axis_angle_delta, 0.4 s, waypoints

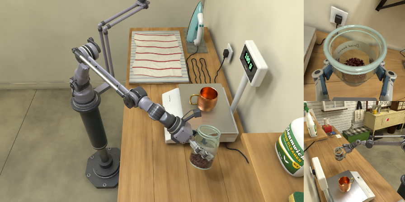R 731 77 211, 77 33 -54, 58 -70 41, 86. Camera 872 -368 952, -45 48 -75, 73 69 0

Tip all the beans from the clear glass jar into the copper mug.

position: -4.2 6.3 1.8; rotation: -0.90 -0.43 0.02 15.4; gripper: 7.0
